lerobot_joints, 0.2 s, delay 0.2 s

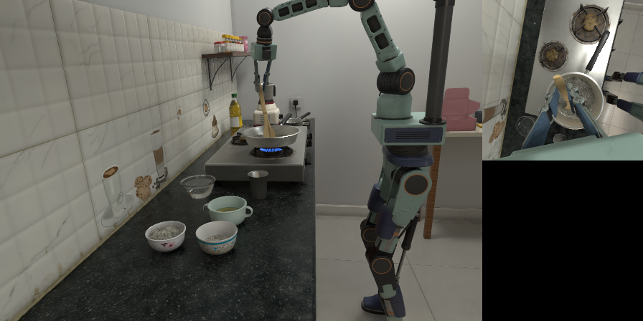R joints -38 26 -41 82 5 69 -118, 575 20 373, 15 -21 -97, -89 -46 -4, 20. Torso joints 444. Base. Camera 333 1489 501, 22 -93 -29, -97 -21 -6
{"j1.pos": -37.6, "j2.pos": 25.5, "j3.pos": -40.8, "j4.pos": 82.3, "j5.pos": 4.6, "j6.pos": 69.4, "j7.pos": -117.6, "grip.pos": 15, "t1.pos": 444.1, "forward.pos": 0.0, "left.pos": 0.0, "turn_left.pos": 0.0}

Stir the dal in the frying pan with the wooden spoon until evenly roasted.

{"j1.pos": -39.8, "j2.pos": 26.5, "j3.pos": -44.6, "j4.pos": 81.8, "j5.pos": -1.5, "j6.pos": 73.7, "j7.pos": -114.3, "grip.pos": 0, "t1.pos": 444.0, "forward.pos": 0.0, "left.pos": 0.1, "turn_left.pos": 0.0}
